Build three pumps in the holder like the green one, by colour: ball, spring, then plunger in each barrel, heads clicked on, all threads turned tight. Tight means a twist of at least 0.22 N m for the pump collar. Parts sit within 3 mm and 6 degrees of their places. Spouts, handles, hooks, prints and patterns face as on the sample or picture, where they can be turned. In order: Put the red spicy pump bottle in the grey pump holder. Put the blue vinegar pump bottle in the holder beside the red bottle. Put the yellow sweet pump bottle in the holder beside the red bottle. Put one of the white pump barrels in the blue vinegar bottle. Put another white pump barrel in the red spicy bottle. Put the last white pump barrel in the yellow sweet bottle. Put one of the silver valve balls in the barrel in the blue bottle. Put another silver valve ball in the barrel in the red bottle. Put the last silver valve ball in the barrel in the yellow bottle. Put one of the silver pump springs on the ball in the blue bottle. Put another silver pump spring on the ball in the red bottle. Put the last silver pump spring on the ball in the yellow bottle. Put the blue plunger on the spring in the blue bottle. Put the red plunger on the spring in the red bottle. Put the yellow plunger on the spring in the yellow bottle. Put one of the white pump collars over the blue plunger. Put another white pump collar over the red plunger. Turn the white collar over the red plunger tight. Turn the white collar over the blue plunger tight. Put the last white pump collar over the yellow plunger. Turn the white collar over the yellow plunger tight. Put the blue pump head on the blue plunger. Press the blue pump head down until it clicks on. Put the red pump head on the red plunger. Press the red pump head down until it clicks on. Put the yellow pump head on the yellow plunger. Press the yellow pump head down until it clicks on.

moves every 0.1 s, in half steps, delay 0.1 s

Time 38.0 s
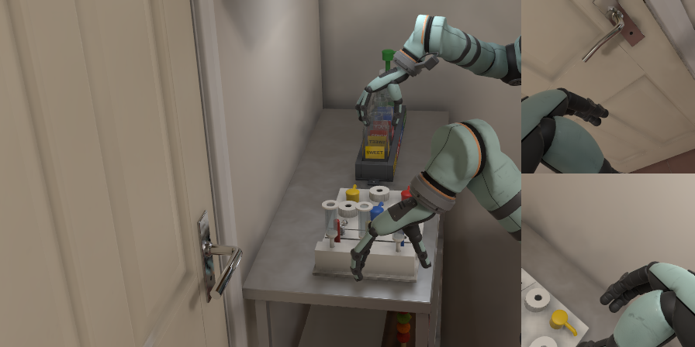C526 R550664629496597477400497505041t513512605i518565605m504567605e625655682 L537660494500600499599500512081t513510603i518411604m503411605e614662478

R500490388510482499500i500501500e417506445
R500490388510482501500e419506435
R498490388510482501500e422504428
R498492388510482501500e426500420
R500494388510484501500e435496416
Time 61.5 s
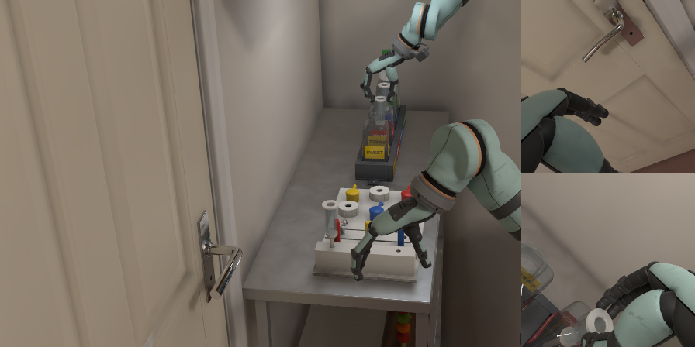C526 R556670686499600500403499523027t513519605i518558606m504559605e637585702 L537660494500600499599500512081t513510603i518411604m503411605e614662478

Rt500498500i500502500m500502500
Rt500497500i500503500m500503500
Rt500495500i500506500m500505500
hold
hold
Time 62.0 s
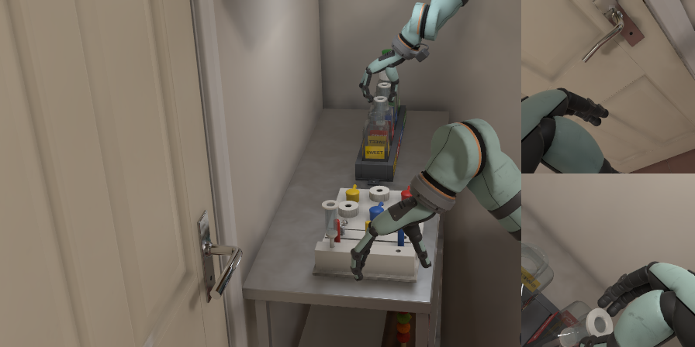C526 R556670686499600500403499523037t513515605i518564606m504564605e637585702 L537660494500600499599500512081t513510603i518411604m503411605e614662478

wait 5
R502498500
hold
R502496500
hold
hold
R502474494t500499500i499501500m500501500
R499454486i499502500m500502500
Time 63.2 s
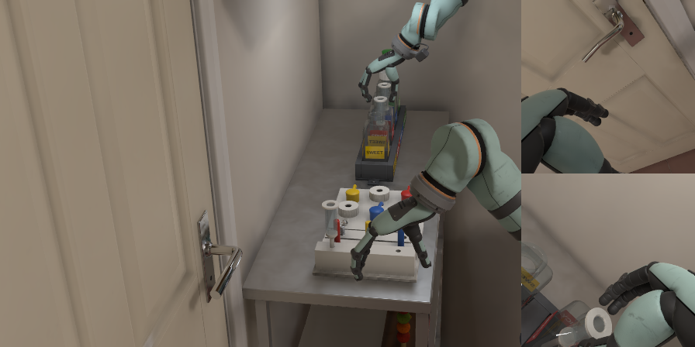C526 R556668686499600500403499523039t513513605i518565606m504565605e638584702 L537660494500600499599500512081t513510603i518411604m503411605e614662478

R490456455
R480464425i500501500
R473474404
R470482396e434528494
R470488396
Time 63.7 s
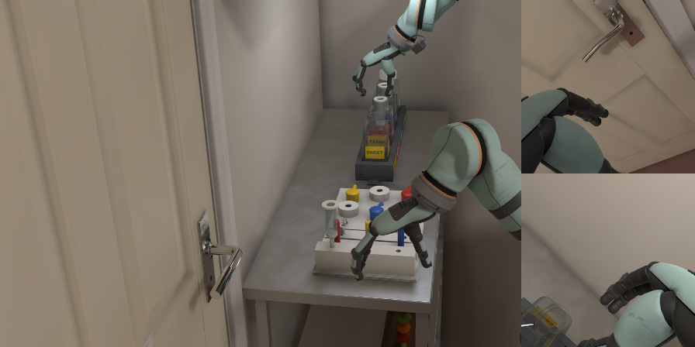C526 R550660666499600500403499523041t513513605i518567606m504567606e629587701 L537660494500600499599500512081t513510603i518411604m503411605e614662478

R470490396
R472492394
R472494394500498500500
R472496394
R472496394
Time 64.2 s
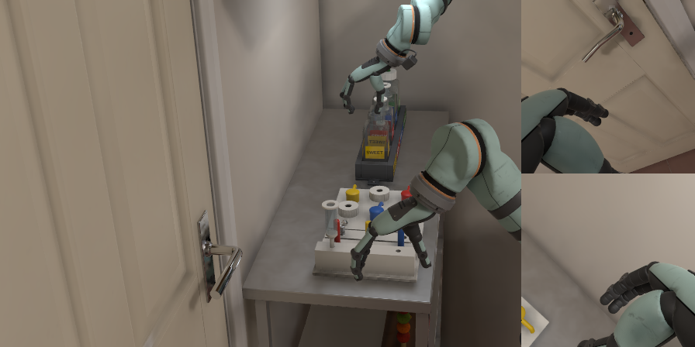C526 R540658634500600501402499522041t513513605i518567606m504567606e604597693 L537660494500600499599500512081t513510603i518411604m503411605e614662478

R470498396e412520431
R472498396
R472498396498500500500
R472500396
R472500396
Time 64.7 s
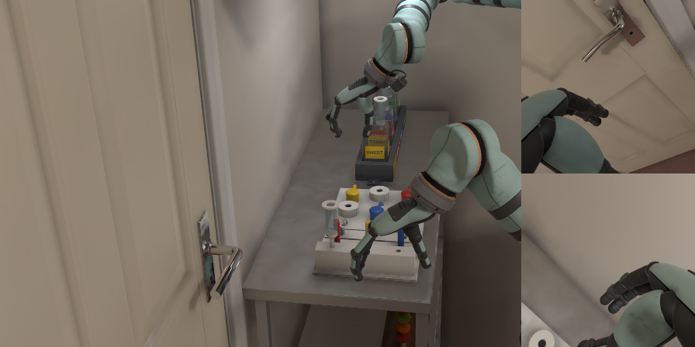C526 R532659608500600500403500522041t513513605i518567606m504567606e582602671 L537660493500600499599500512081t513510603i518411604m503411605e614662478

R472500398
R472502398
R472504396
R472504398
R471504402
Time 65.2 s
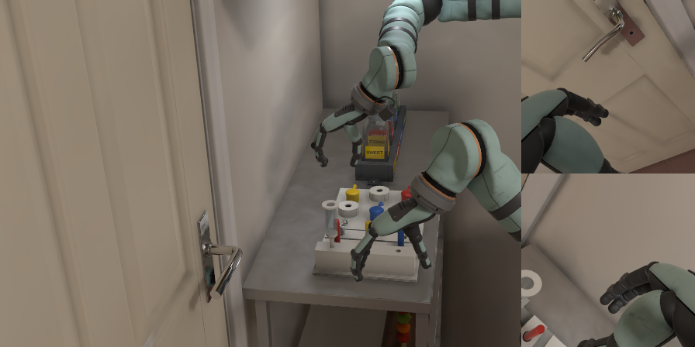C526 R522661576500600501403500522041t513513605i518567606m504567606e571606644 L537660493500600499599500512081t513510603i518411604m503411605e614662478

R478504423
R485502445
R493500474
R498498496
hold
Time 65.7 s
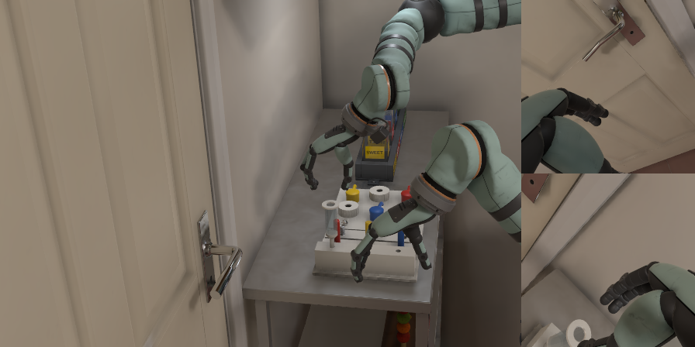C526 R519662565500600500402500522041t513513605i518567606m504567606e570608630 L537660493500600500599500512081t513510603i518411604m503411605e614662478

hold
hold
hold
R502498504
hold
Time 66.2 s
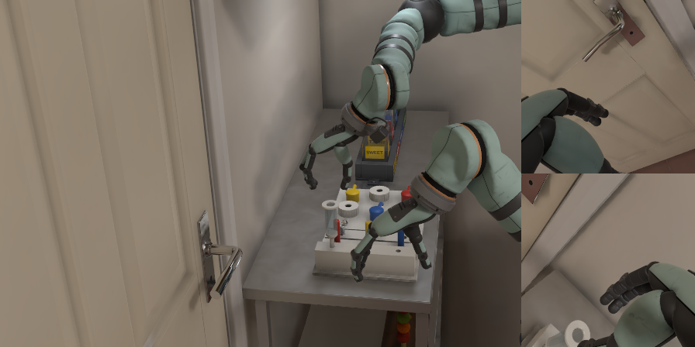C526 R519662566500600500402500522041t513513605i518567606m504567606e570608630 L537660493500600500599500512081t513510603i518411604m503411605e614662478

hold
hold
R504520504
R504542502
R502542502
R502534502
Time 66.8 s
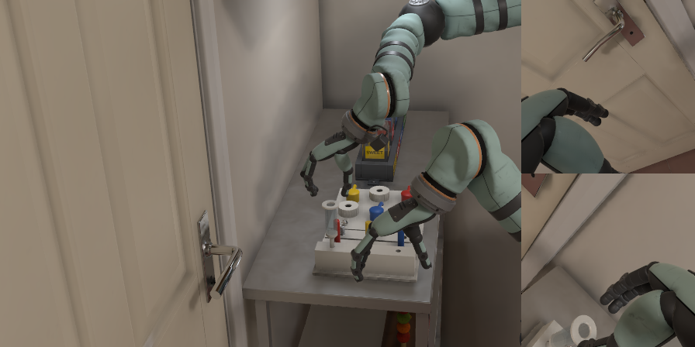C526 R519668566500600500403500522041t513513605i518567606m504567606e570612630 L537660493500600499599500512081t513510603i518411604m503411605e614662478

R504518502
hold
hold
Rt500504500i500497500m500497500
Rt500509500i500491500m500491500
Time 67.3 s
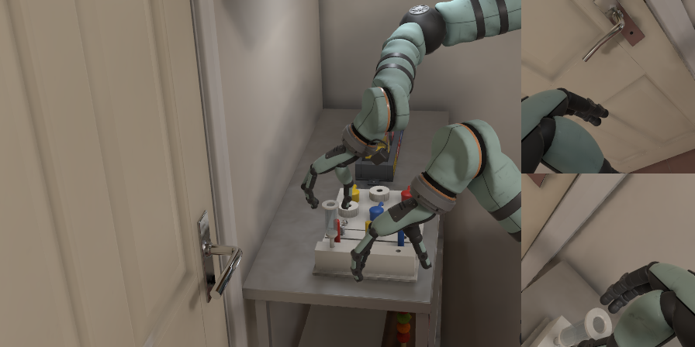C526 R519672566500600500402500522040t513513605i518566606m504566606e570614630 L537660493500600500599500512081t513510603i518411604m503411605e614662478

Rt500512500i500488500m500488500
Rt500504499i500497499m500498499
Rt500505498i500497499m500499499
Rt500507498i500497499m500498499
Rt500506499
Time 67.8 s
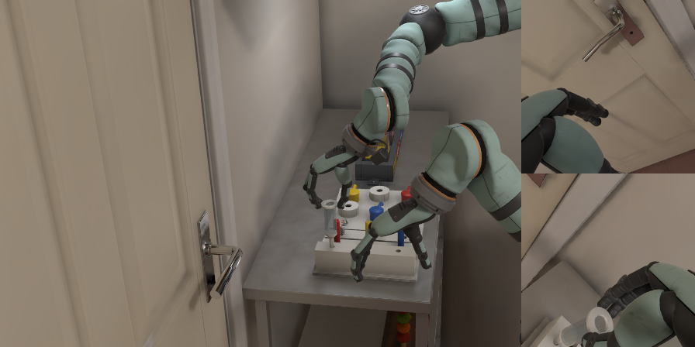C526 R519672566500600500402500522026t513521604i518559605m504560605e570614630 L537660493500600500599500512081t513510603i518411604m503411605e614662478

hold
hold
R502474500
R502450500
R502436502e496460504
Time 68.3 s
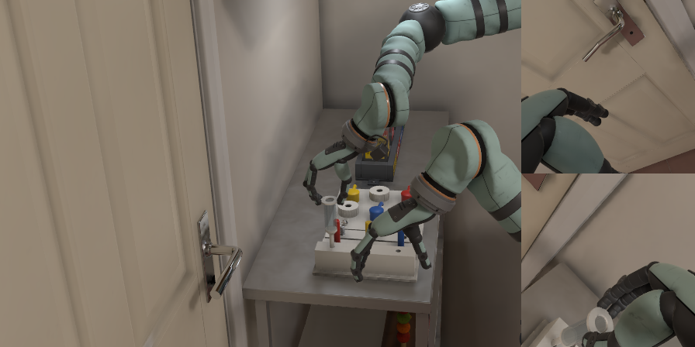C526 R519667566500600500402500522025t513521604i518558605m504559605e570611630 L537660493500600500599500512081t513510603i518411604m503411605e614662478

R504432506
R511428527
R517428549
R524436571
R529446588
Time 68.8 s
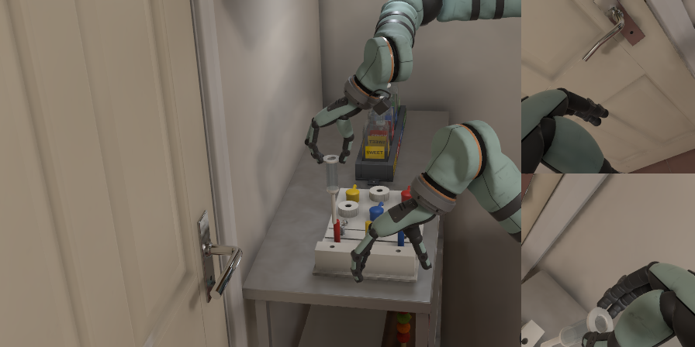C526 R523647578499600500402499522025t513521604i518558605m504559605e570599642 L537660493500600500599500512081t513510603i518411604m503411605e614662478

R531456596
R532464600
R532470600
R532472600
R532476602
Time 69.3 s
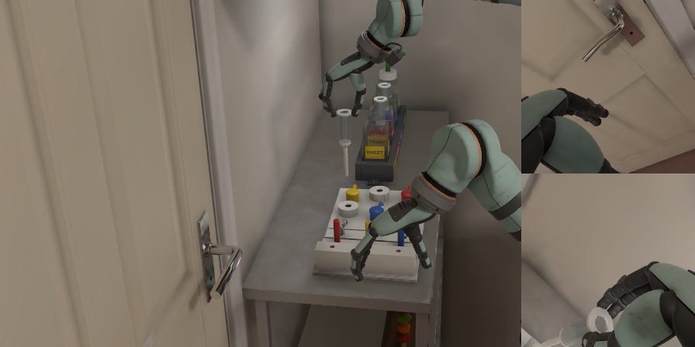C526 R531638605499600500402499522025t513521604i518558605m504559605e581592668 L537660493500600500599500512081t513510603i518411604m503411605e614662478

R534480602
R534480602
R534482602
R534486602
R534486600
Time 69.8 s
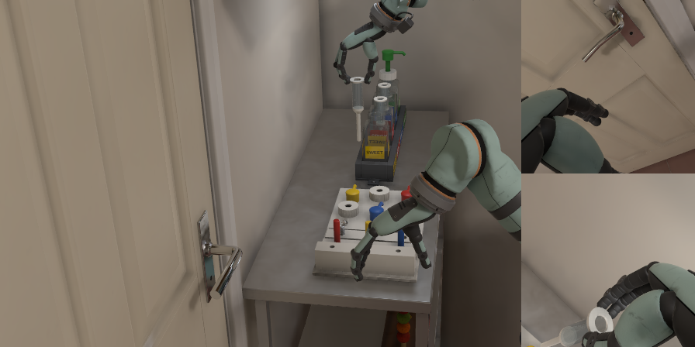C526 R540634633499600500402499522025t513521604i518558605m504559605e602589690 L537660494500600499599500512081t513510603i518411604m503411605e614662478

R532488600
R532490600
R534494600
R533498594
R526504574
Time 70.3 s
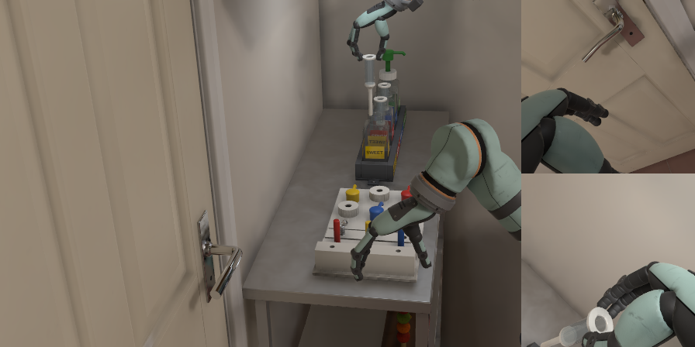C526 R548633658499600500402500522025t513521604i518558605m504559605e629582700 L537660494500600499599500512081t513510603i518411604m503411605e614662478

R517508551
R509504527
hold
R502498498
hold
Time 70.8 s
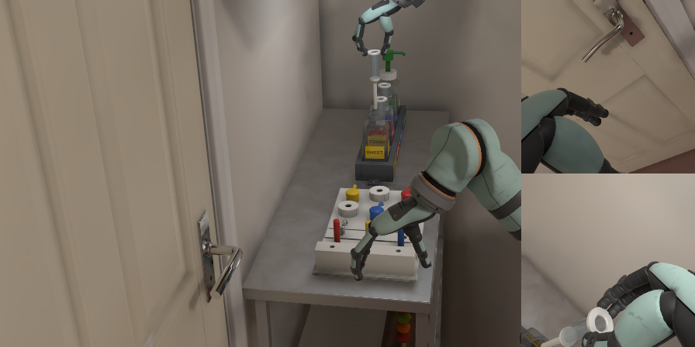C526 R550635665500600500402500522025t513521604i518558605m504559605e635580701 L537660494500600499599500512081t513510603i518411604m503411605e614662478

hold
hold
hold
R502496496t501505499m500497499
hold
hold
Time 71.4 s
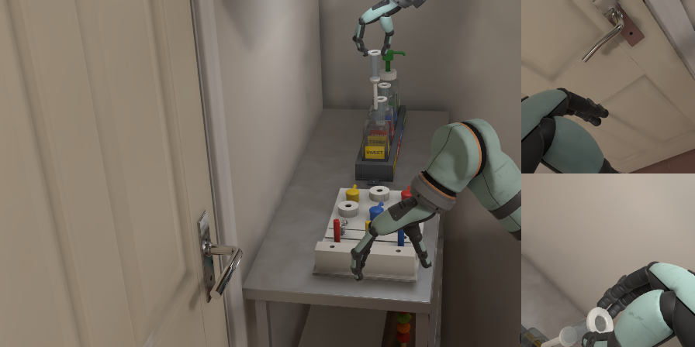C526 R550635665500600500402500522025t513521604i518558605m504559605e635580701 L537660494500600499599500512081t513510603i518411604m503411605e614662478

hold
R504522498
R506550498
R504568498
R502576498
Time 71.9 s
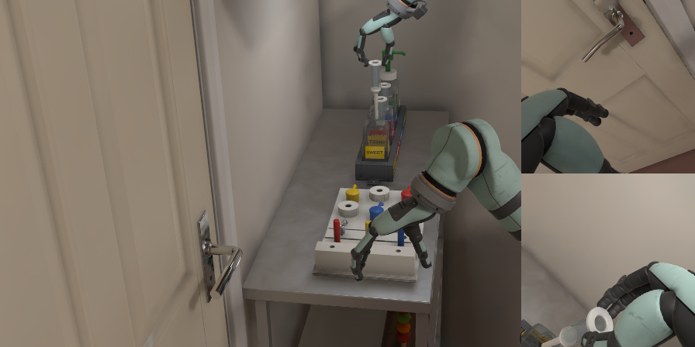C526 R551645665500600500403500522025t513521604i518558605m504559605e633582701 L537660494500600499599500512081t513510603i518411604m503411605e614662478

R502568498
R502558498
R502560498
R502566498
R502554500500500500500
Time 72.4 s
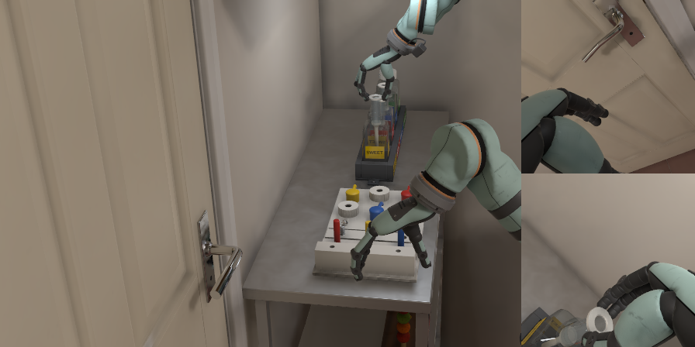C526 R551666665500600500402500522025t513521604i518558605m504559605e628590702 L537660494500600499599500512081t513510603i518411604m503411605e614662478

R502536498
R502518498
hold
hold
Rt500504500m500498500
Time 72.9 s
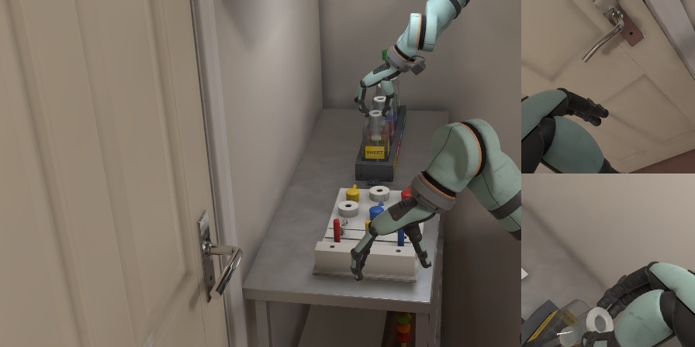C526 R551670665500600500403500522025t513521604i518558605m504559605e626593702 L537660494500600499599500512081t513510603i518411604m503411605e614662478

Rt500501500i500499500m500499500
Rt500499500i500501500m500501500
Rt500499500i500502500
Rt500498500i500502500m500502500
Rt500498500i500503500m500503500
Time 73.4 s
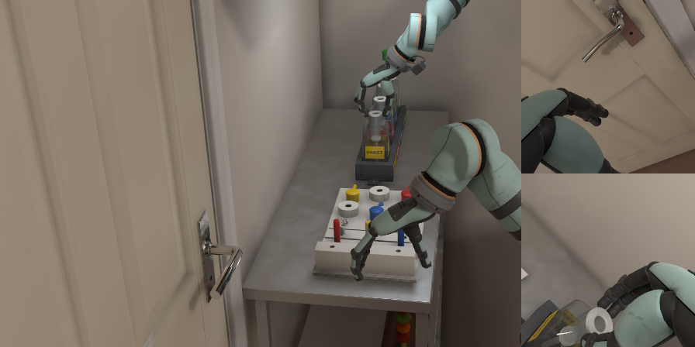C526 R551670665500600500402500522029t513519605i518560605m504561605e626593702 L537660494500600499599500512081t513510603i518411604m503411605e614662478

Rt500495500i500504500m500505500
Rm500503500
Rm500502500
Ri500501500
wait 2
R504472500
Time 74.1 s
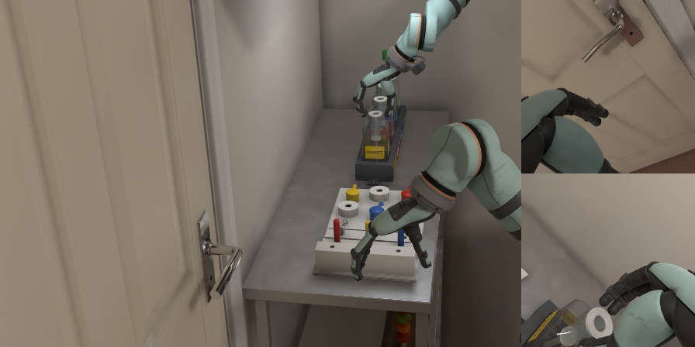C526 R551670665500600500402500522038t513514605i518564605m504565605e626593702 L537660494500600499599500512081t513510603i518411604m503411605e614662478

R504454500
R502466498
hold
hold
hold
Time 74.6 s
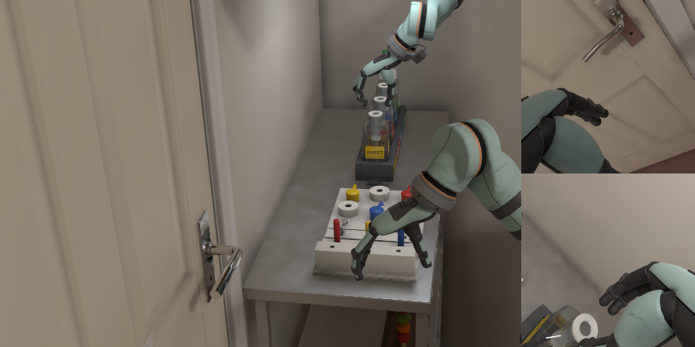C526 R551664665500600500403500522038t513514605i518564605m504565605e628590702 L537660494500600499599500512081t513510603i518411604m503411605e614662478

hold
hold
Rt499497500i499504501m500496498
Rt499490501i498512501m500483489
Rt499482500i496519500m501477476
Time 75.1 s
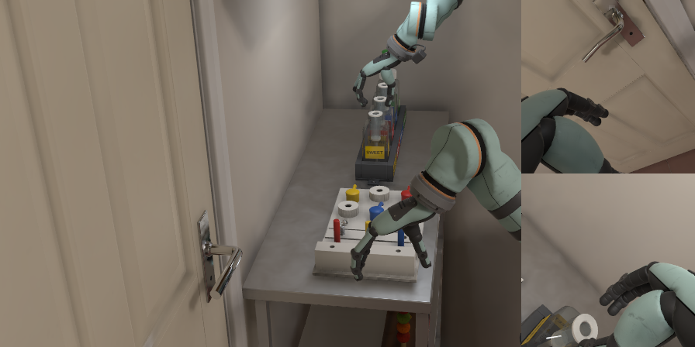C526 R551664665500600500402500522041t513511605i517570606m504558602e628590702 L537660494500600499599500512081t513510603i518411604m503411605e614662478

Rt500480498i496519497m502478465
Rt500485497i497512497m502489471
Rm500498485
Rm500499494
Rm500499497
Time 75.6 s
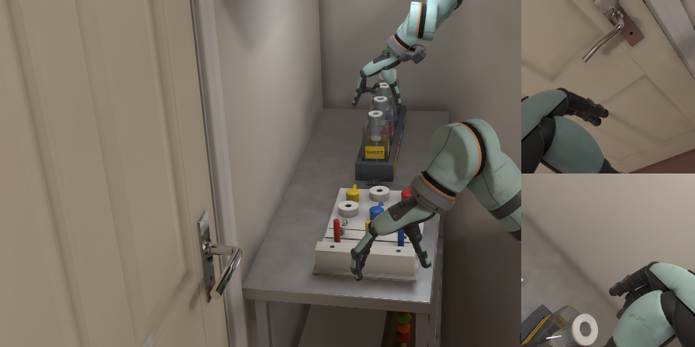C526 R551664665500600500402500522059t512490603i513586605m505537564e628590702 L537660494500600499599500512081t513510603i518411604m503411605e614662478

hold
R503498490t501507501i500496501
R504506468t501512498i500490495
R507514442500502500500t501516491i500489491e464524494
R508522420t500514488i500492488e445536487
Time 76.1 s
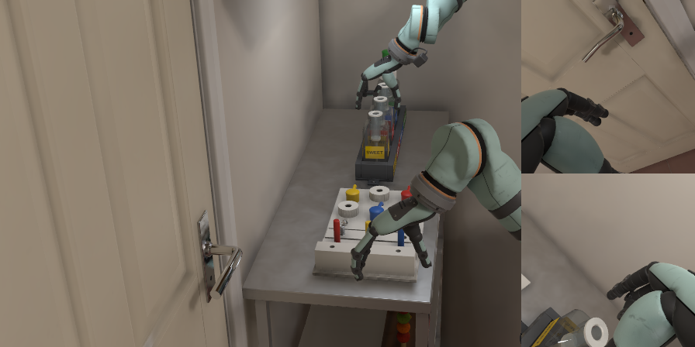C526 R551666658500600500403500523041t513502601i513574602m505536563e624593701 L537660494500600499599500512081t513510603i518411604m503411605e614662478

R507528406500502500500t500511490i500492490
R509530402500504500500t500510494i501490494
R509532402t500509498i501490497
R509532402500502500500i501494499
R511532404500502500500t500503500i500495500
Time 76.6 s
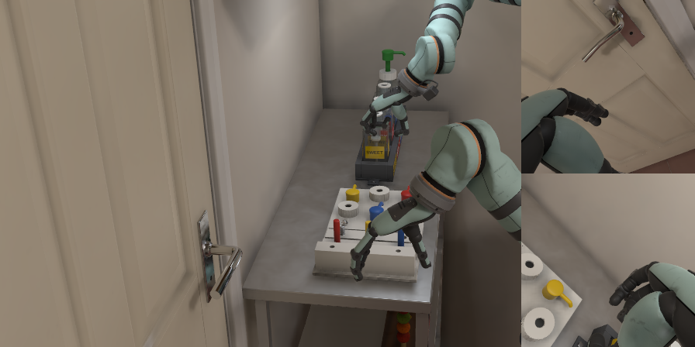C526 R553675632500600500403500526019t513518591i514561591m505536563e604610692 L537660494500600499599500512081t513510603i518411604m503411605e614662478

R511532404500504500500t501500500i500496500
R509532404e436560426
R509534406500502500500t500502500e442552421
R509534406500502502500t499500500i500499500e451552415
R509532406500504502500t500502499i501497499m500500498e459552412
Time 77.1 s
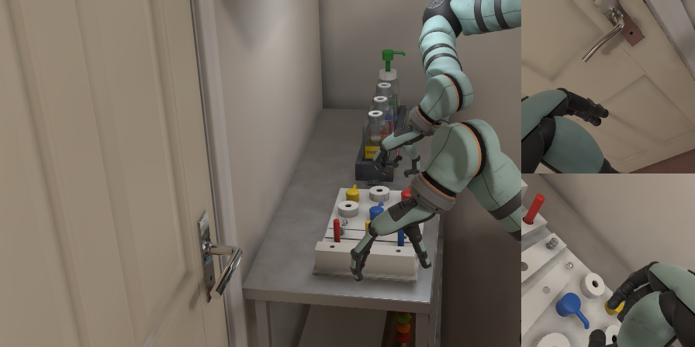C526 R555685605500600500404500528015t514519591i514557592m505536563e587626671 L537660493500600499599500512081t513510603i518411604m503411605e614662478

R509534406t500502500i500499500m500501500e467550410
R509534406t500502499i500498499m500500499e475546408
R511532414498502500500t500501500i499501500m500500501e485540415
R508526434
R506518458
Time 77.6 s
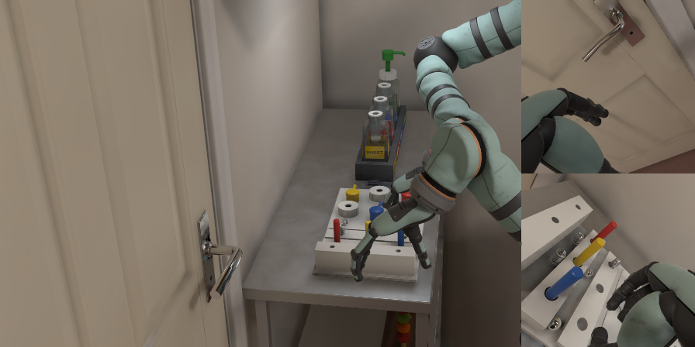C526 R557695580500600500405500531013t514521590i514557591m505536562e581638648 L537660493500600499599500512081t513510603i518411604m503411605e614662478

R505506482
R502498496500500500500
R502498502
hold
hold
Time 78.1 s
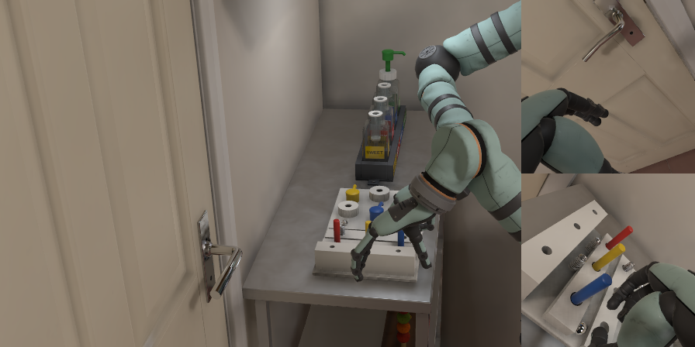C526 R557696579500600500405500531013t514521590i514557591m505536563e581639645 L537660493500600499599500512081t513510603i518411604m503411605e614662478

hold
R500496504
hold
hold
R502520500490500503500
R502542498484500507500
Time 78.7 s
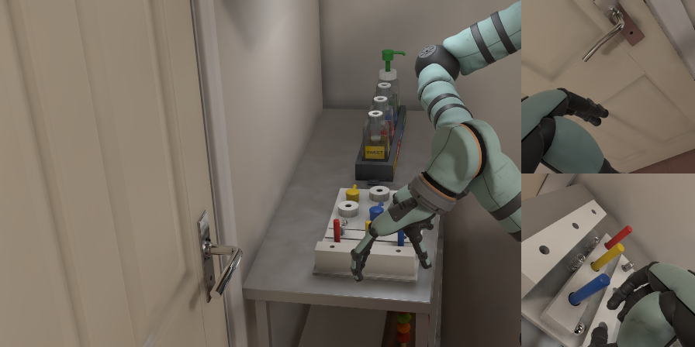C526 R557698579499600497405500531013t514521590i514557591m505536563e582640646 L537660493500600500599500512081t513510603i518411604m503411605e614662478

R504544498488500505500
R504538500
R502522502
hold
hold
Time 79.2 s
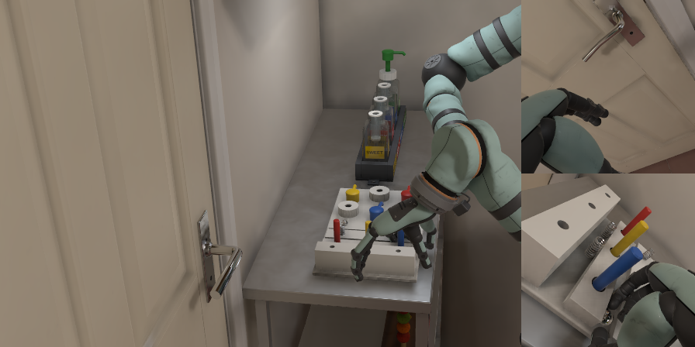C526 R557706578497600492405500531013t514521590i514557591m505536563e585644647 L537660493500600499599500512081t513510603i518411604m503411605e614662478

Rt501502501i500498501
Rt501505501i500496501
Rt501505500
Ri501495500
Ri501495500
Rt500502500i501495500
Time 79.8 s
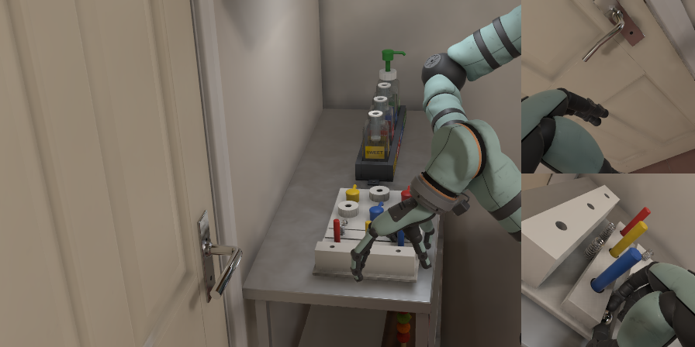C526 R556706578497600492405500531006t515526590i515552592m505536563e585644647 L537660493500600499599500512081t513510603i518411604m503411605e614662478

Ri500495500
Rt500502500i500495500
Rt500499500i500499500
Rt500501499i500498499m500500498
Rm500500497
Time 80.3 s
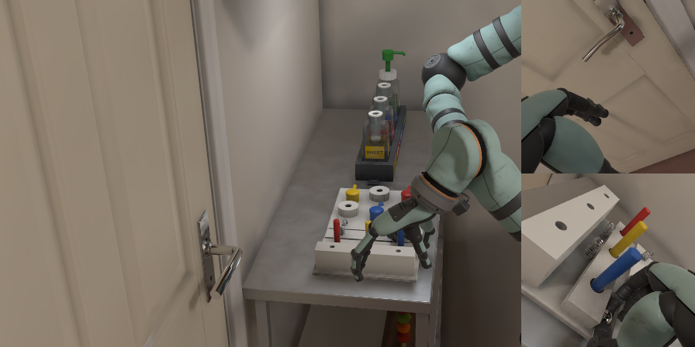C526 R557706578497600492405500531004t515527590i515550592m505536563e585644647 L537660493500600499599500512081t513510603i518411604m503411605e614662478

Rt501503499i501496499
Rm500500497
Rt500503499
Rm500500497
hold
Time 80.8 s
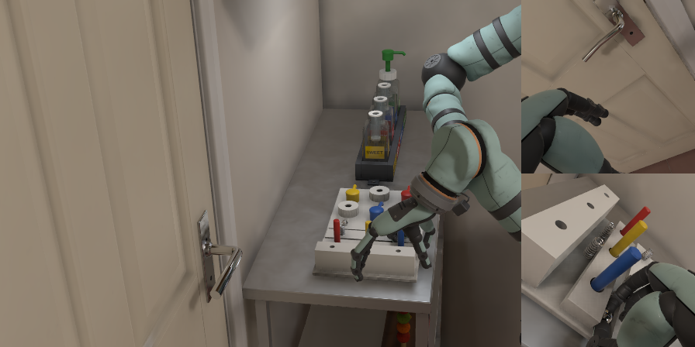C526 R557706578497600492405500531003t515527590i516549591m505536557e585644647 L537660493500600499599500512081t513510603i518411604m503411605e614662478

R504486498m500500498e494490500
R502474500e490484501
R500468502
R498464504m500501499
R489452521t501502500m500501500
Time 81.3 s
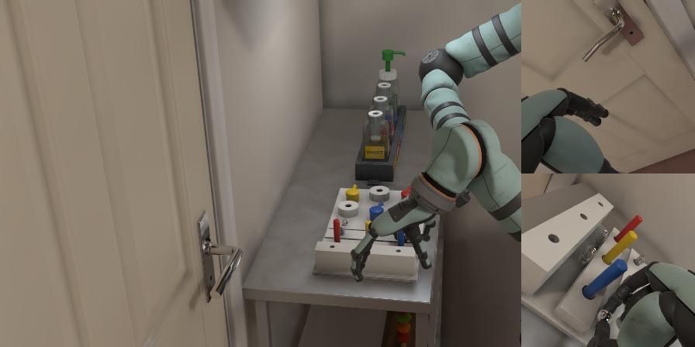C526 R556700579497600492405500531003t514527590i516549592m505537556e583641648 L537660493500600500599500512081t513510603i518411604m503411605e614662478

R480440543m500500501
R480440567502498498500
R483444583i500498499e508444577
R489450592502498500500e519442583
R493456596e531444584
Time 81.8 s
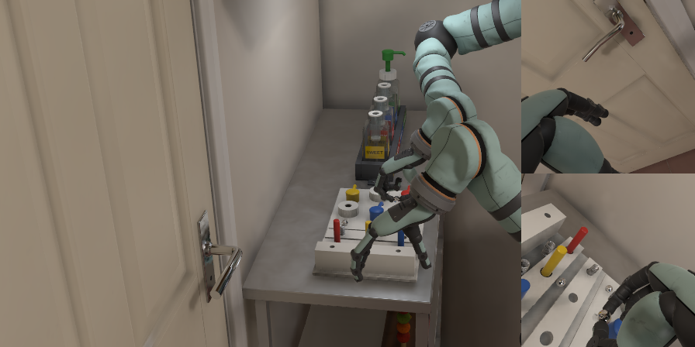C526 R551685597498600493404500529003t515527591i515549592m505537556e585628667 L537660493500600500599500512081t513510603i518411604m503411605e614662478

R495460598502498500500t500503498i500497498
R497464598502498498500t500504498i500496498
R498466600504498498500m500500499
R498468600
R500470600
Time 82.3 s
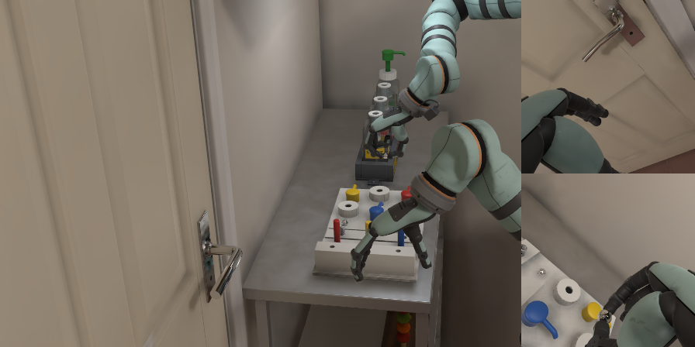C526 R550676625498600494404500527003t515527590i515548591m505537556e600612689 L537660493500600499599500512081t513510603i518411604m503411605e614662478

R502472600502498500500
R504474600504498500500
R504474600504498498500
R504476600
R504478600502498500500
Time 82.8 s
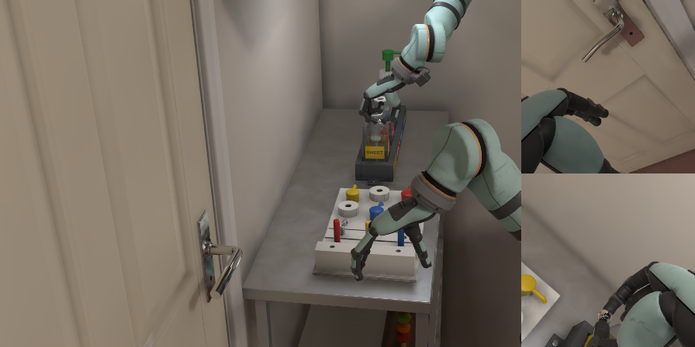C526 R551669654499600496403500526003t515527590i515548591m505537556e621597700 L537660494500600499599500512081t513510603i518411604m503411605e614662478

R506478601
R508480603502500500500
R510482603502498498500
R512484601504498498500
R512486601
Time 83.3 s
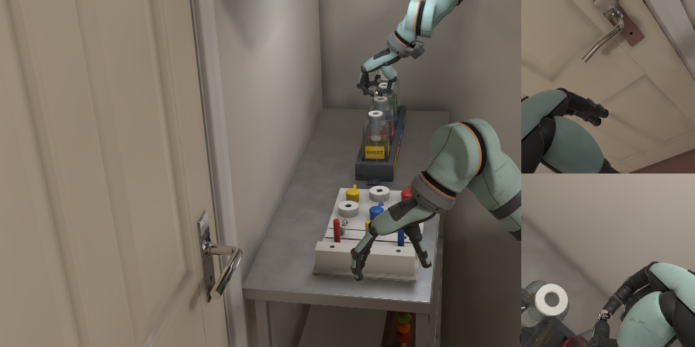C526 R553665685500600499403500524003t515527590i515548591m505537556e636585702 L537660494500600499599500512081t513510603i518411604m503411605e614662478

R516490599502498500500
R522496599502498500500
R525502594
R528508568
R528514542504498500500
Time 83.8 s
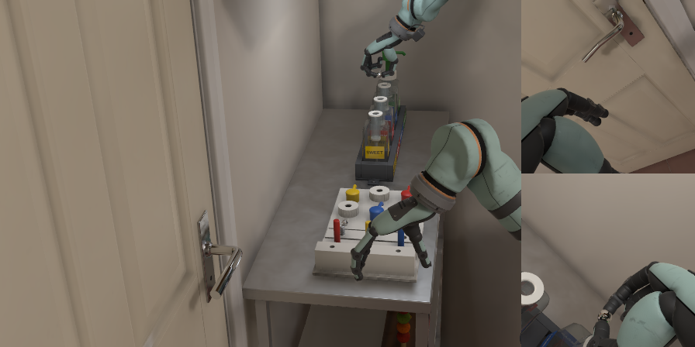C526 R559665708500600499403500523003t515527590i515548591m505537556e642580701 L537660494500600499599500512081t513510603i518411604m503411605e614662478

R517510519
Rt500503499i500497499
R502496496m500500501
R502496496500500500500
hold
